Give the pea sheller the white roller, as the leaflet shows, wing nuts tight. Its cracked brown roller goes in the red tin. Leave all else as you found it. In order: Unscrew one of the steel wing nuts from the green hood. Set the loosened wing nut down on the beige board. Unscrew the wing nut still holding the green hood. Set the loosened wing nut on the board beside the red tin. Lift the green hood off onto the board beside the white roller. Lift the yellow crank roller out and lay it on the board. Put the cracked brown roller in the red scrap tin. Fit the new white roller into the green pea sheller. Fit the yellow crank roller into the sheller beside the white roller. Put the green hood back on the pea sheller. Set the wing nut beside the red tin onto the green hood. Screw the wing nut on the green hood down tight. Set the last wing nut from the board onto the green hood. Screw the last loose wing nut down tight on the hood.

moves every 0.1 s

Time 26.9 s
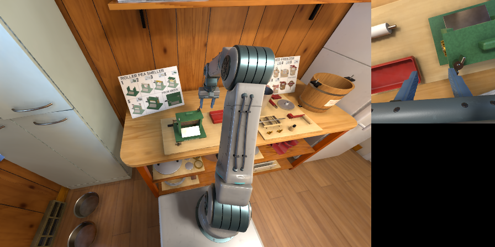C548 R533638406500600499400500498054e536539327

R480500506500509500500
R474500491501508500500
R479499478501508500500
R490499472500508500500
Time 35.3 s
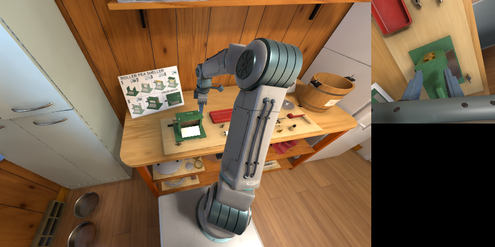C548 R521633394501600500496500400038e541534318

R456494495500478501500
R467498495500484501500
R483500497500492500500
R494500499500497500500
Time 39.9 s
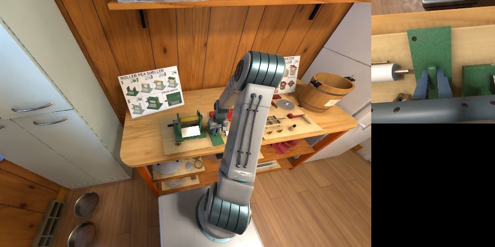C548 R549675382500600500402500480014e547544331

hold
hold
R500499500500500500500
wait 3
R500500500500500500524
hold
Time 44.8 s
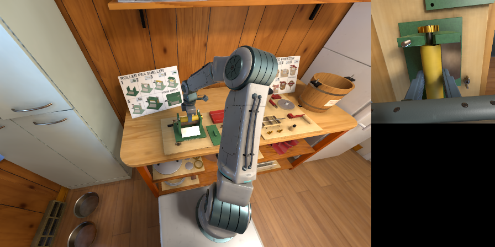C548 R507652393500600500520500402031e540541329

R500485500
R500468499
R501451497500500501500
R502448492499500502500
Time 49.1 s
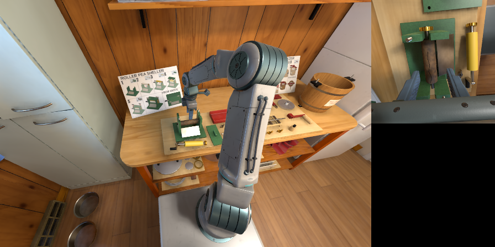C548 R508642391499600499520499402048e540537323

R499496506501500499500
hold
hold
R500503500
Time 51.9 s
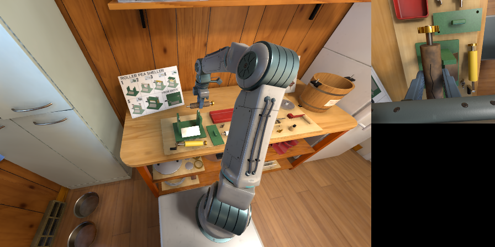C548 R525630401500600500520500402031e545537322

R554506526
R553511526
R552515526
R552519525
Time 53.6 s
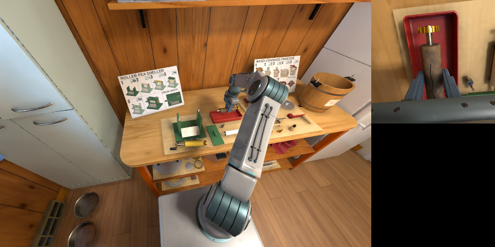C548 R576663425500600500519500402031e569569344

R500522496
R500529497
R500526499
R500521500
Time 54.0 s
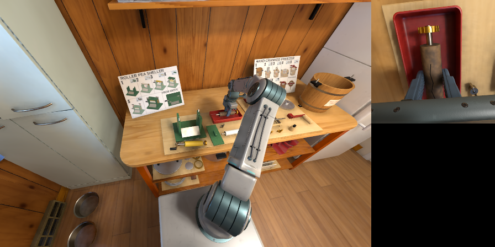C548 R576673424499600500519500402031e570573346

R500514500
R500506500
hold
hold
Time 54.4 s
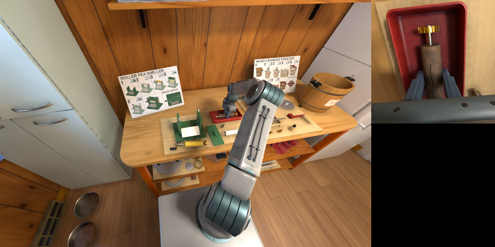C548 R576676424500600500519500402031e571575347

R500501500500500499513
hold
hold
hold
R500493499
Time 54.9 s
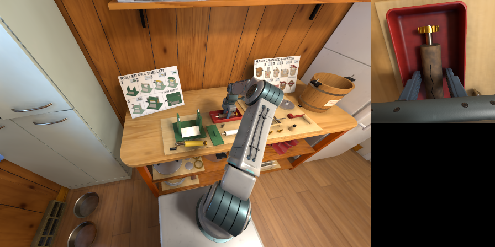C548 R576677424500600500519500402044e570575347

R500481500
R501467498
R501457495
R502456485500499500504
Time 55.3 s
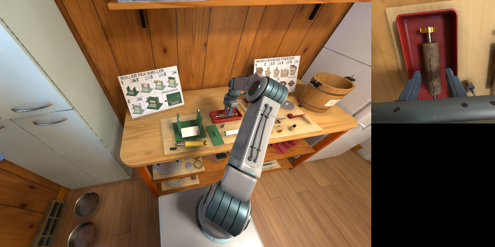C548 R576668423500600500519500402044e569569344

R504464471
R507480458499499501500
R508495452499499501500
R508507450
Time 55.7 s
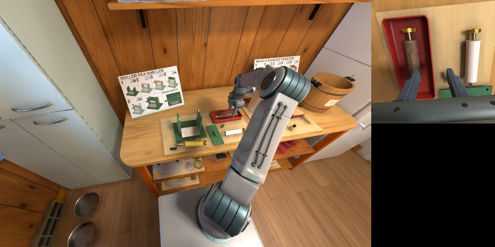C548 R578656409500600500520500402048e571555332

R508514450500499500500
R507516455
R506515464500499500500
R503511476
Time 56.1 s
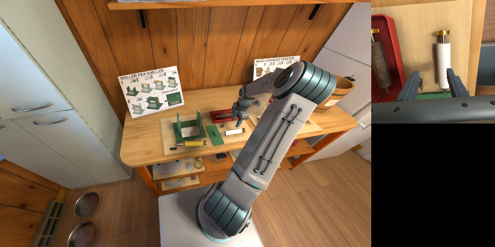C548 R581661392500600501521501402048e573548322

R502506489
R500502497
hold
hold
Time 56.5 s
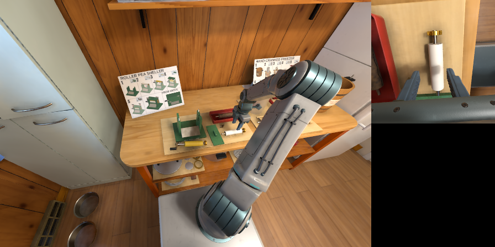C548 R581663388500600500522500402048e573547321

R498510496499501500500
R496521493
R495528493500501500500
R497526497
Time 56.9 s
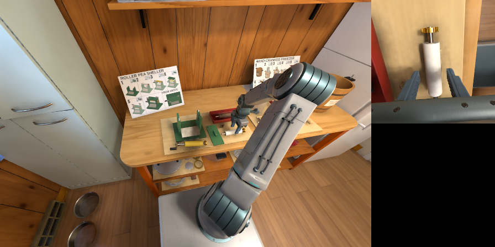C548 R580671385500600500521500402048e574549323

R499522499
R500517500
R500509499
hold
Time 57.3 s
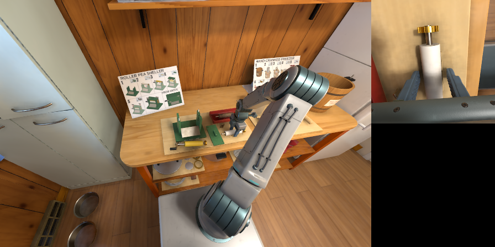C548 R580677385500600500520500402048e575553326

R500500500
R500500501500500500460
R500500501500500500460
R500499500500500500469
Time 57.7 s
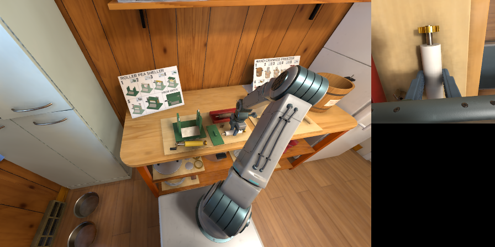C548 R580677385500600500520500402031e575553327

hold
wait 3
R499486500
R498470500
R491455501
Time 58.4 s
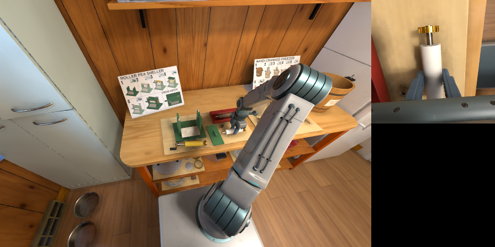C548 R579672385500600500521500402031e573550324

R483450501
R472451502
R463456503
R457462504
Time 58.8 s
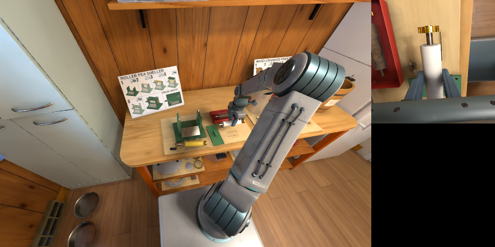C548 R569653386500600500520500402031e565540317

R453466504
R450471504
R447475505
R446480505
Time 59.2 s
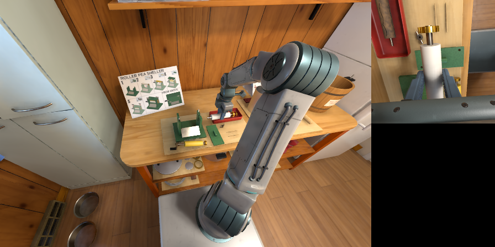C548 R550641388500600500520500402031e555535314

R445482505e482497502
R445486504
R444489505
R442494505
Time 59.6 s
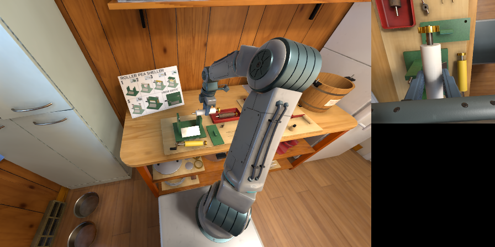C548 R528634390500600500520500402031e547534315

R444499505
R454507504
R467513503
R483511502
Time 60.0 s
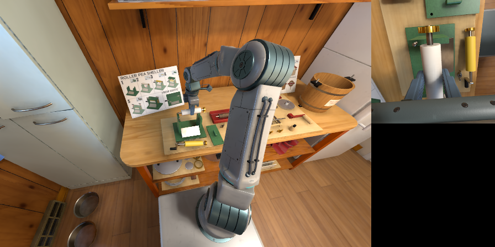C548 R509637392500600500520500402031e540536321

hold
hold
R500499499
hold
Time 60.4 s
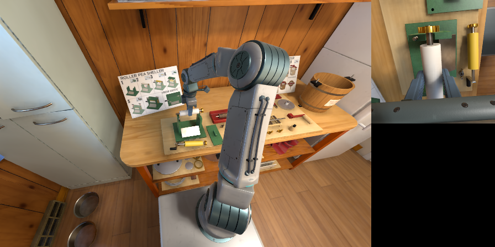C548 R507638392500600500520500402031e540537322

R500504500
R501512500
R501518500499500501500
R500519500
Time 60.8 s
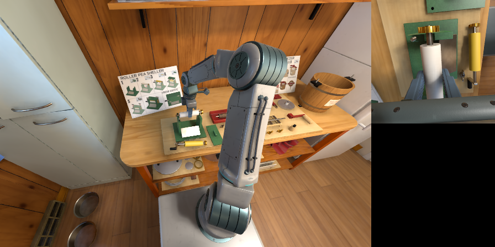C548 R507642392500600500520500402031e540538324

R501521500
R500524500
R500528500
R500529500
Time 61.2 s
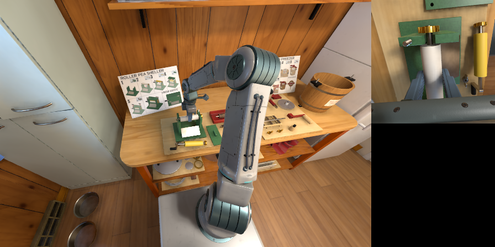C548 R507652393499600499520500402031e540542329

R500526500
R500518500
R501510500
R500504500
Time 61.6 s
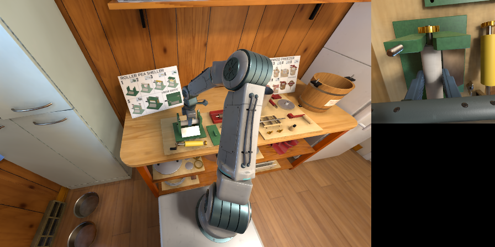C548 R507660393500600500520500402031e540545333

hold
R500502499500500500500
hold
hold
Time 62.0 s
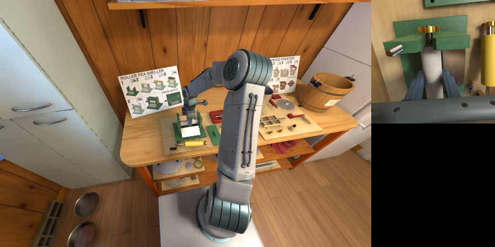C548 R507660393499600500520500402031e540545333

R500500500500500500500
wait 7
R500500500500500500515
hold
hold
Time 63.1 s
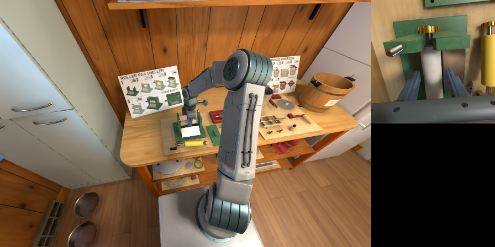C548 R507660393499600500520500402046e540545333

hold
hold
R500493500
R500481499
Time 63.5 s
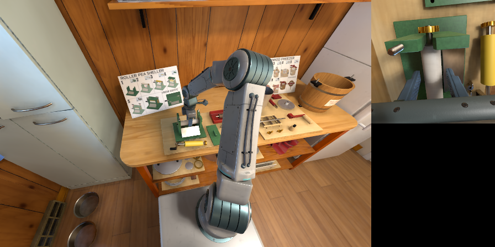C548 R507658393499600500520500402046e540544332

R501472491499500501500
R504469479499500504503
R507481466498500506500
R510498456498500508500
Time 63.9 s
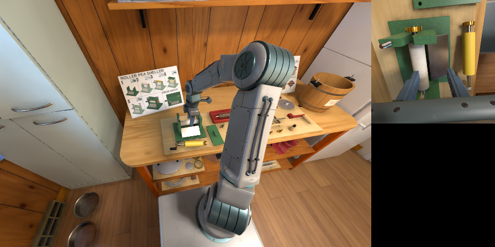C548 R509649383494600499520500402049e542537323

R509515452498500509500
R509522453498501509500
R508523459498501508500
R507520467498500506500
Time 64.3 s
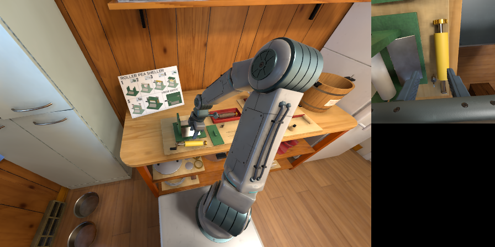C548 R512657365482598497519500402049e549534315

R505514478499500504500
hold
hold
R500500501
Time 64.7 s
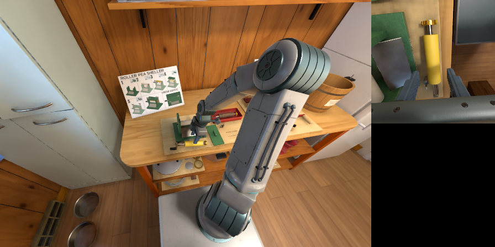C548 R513659361479598496520500402049e551534314

hold
hold
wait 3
R500511500
R500522500
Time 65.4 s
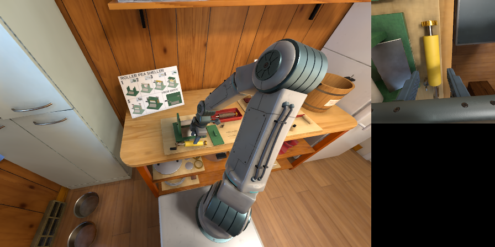C548 R513662361480598496520500402049e551534315

R500529500
R501526501
R500521500500500500500
R500515500
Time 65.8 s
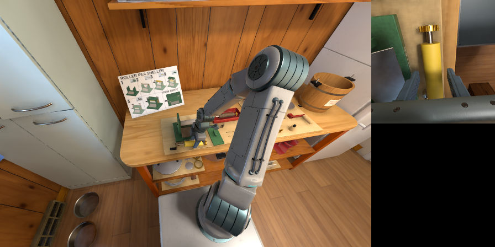C548 R513672361479598496520500402049e552540323

R500508500
hold
R500500500
R500500500500500500460
R500500500500500500460
R500500500500500500460
hold
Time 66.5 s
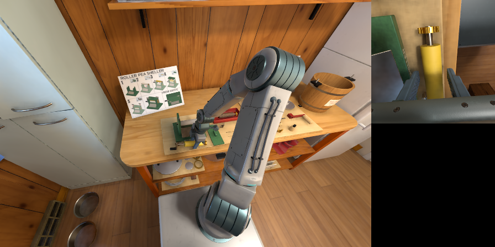C548 R513673361479598496520500402049e552541325

hold
R500500500500500500460
R500500500500500500490
R500500500500500500490
R500500500500500500490
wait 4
R500486500
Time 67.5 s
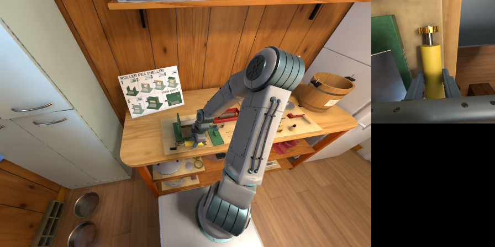C548 R513673361479598496520500402031e552541325

R500470501
R499454504
R498447509500500499500
R496445517500500497500
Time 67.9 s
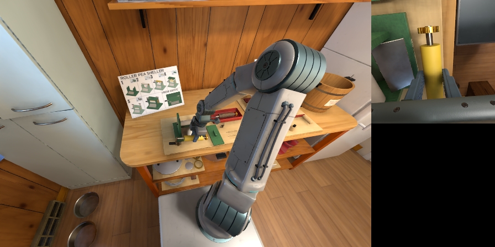C548 R513657363480598496520500402031e551534314

R495448523501500495500
R493454531501500494500
R492460538501500493500
R491470546502500492500
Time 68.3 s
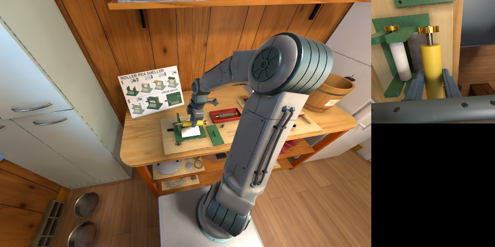C548 R511638375488599497519499402031e545530309

R490482549502500491500
R492499542502500492500
R494513530502500494500
R497513515
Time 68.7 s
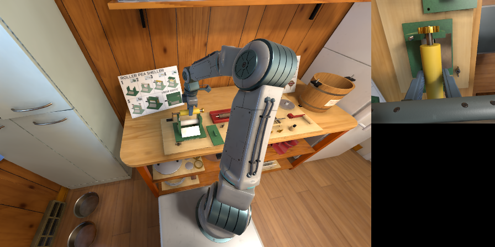C548 R508636391499600499519499402031e541536321

R499506505
hold
hold
hold
